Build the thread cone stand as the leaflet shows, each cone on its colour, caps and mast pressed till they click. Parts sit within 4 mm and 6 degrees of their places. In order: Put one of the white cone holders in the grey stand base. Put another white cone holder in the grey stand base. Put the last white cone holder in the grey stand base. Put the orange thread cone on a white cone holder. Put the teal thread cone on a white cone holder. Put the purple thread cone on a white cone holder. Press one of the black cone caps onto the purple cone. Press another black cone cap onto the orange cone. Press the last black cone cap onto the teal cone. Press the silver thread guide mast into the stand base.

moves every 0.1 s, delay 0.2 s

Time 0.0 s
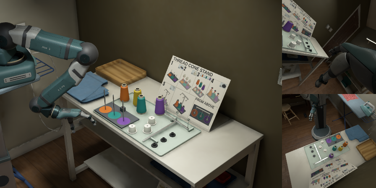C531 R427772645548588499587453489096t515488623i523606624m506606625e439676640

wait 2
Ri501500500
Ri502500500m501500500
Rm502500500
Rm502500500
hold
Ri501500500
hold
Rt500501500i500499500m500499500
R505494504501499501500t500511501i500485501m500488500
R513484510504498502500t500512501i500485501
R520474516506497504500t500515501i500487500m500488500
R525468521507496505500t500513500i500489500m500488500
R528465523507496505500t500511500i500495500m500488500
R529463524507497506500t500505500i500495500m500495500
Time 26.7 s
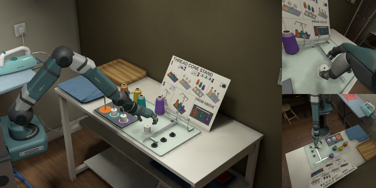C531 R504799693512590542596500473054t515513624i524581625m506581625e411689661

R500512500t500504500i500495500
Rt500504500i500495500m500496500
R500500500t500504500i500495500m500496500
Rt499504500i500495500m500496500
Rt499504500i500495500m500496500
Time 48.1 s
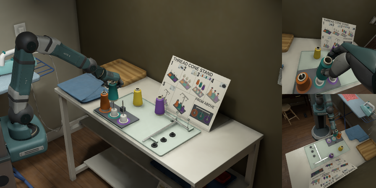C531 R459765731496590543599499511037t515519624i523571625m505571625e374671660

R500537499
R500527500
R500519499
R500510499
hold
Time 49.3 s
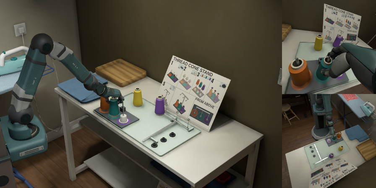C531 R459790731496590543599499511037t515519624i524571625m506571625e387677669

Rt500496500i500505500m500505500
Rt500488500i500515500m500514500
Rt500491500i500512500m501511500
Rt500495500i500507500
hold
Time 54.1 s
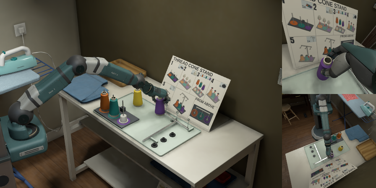C531 R524793736504589546599501490037t515520624i523571626m506572625e422708678

R500451500
R499446499
R496445498
R486449495
R476454491500499500500
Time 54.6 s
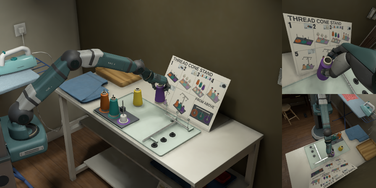C531 R523771736504589546599500490037t515520624i523571626m506572625e417700676

R464465485
R455477482
R451486480
R449491480
R449493480499499501500
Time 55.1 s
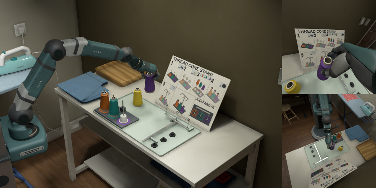C531 R506752729505589546600500490037t515520624i523571626m506572625e401684668

R449494480
R450499480499499500500
R453505482500499500500
R466514487
R481520493499499501500
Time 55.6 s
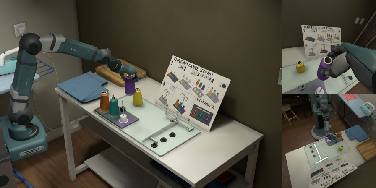C531 R480749718504589546600499492037t515520624i523571626m506572625e378671657

R492515498
hold
hold
hold
R501502500
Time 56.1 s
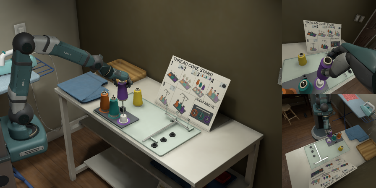C531 R472755715503589545600500493037t515520624i523571626m506572625e372669655

R500505500501501501500
R500512500
R500520500
R500529500
R500534500
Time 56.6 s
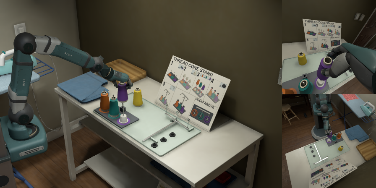C531 R472758715503589546600501492037t515520624i523571626m506572625e373670655

R500540499
R500544499
R500542499
R500536500
R500527500
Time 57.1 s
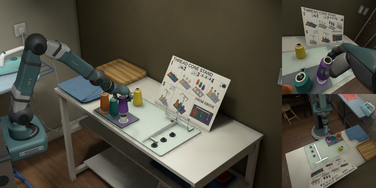C531 R472777715503589546600501492037t515520624i523571626m506572625e383673660

R500519499
R500510499
hold
hold
hold
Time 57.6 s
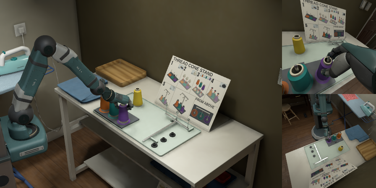C531 R472790715503589546600501492037t515520624i523571626m506572625e391677665

hold
R500500500t501520496i499489498m500490497
Rt500507499i500496499m500497499
Rt500499500i500501500m500501500
Rt500497500i500503500m500503500
Rt500496500i500505500m500505500
Rt500494500i500509500m500508500
Rt500497500i500506500m500505501
Rm501502500
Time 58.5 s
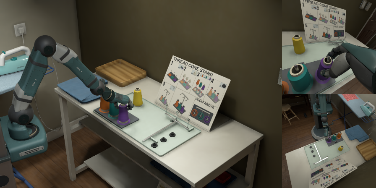C531 R472790715503589546600501492044t515516625i524574626m506575625e391677665

Rt500501500
hold
hold
R500489500t500512500i500488500m500488500
R501477499
R505467495499500499500t500503500i500498500m500499500
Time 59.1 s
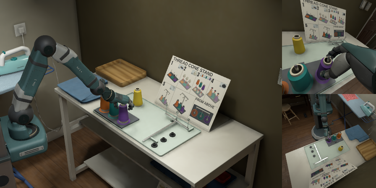C531 R472790715503589546600501492051t515514625i524580626m507579625e391677665

R511466490497499499500t501510498i500498499m500497499
R522483482494499498500t502520495i499493498m499492497
R532505476491498498500t503527492i499486497m499486496
R537518472490498498500t502521493i499488497m499488496
R530517476492498498500t499493503i500502501m500502502
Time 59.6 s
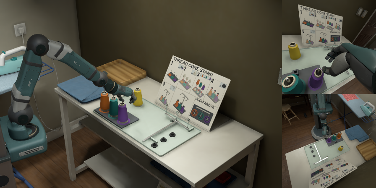C531 R479778709505591541600498493019t516533622i523567625m506567624e385674660

R514509486t498481506i501507502m501507503
R504502495m501507503
hold
R500500500
R506500496498499500500
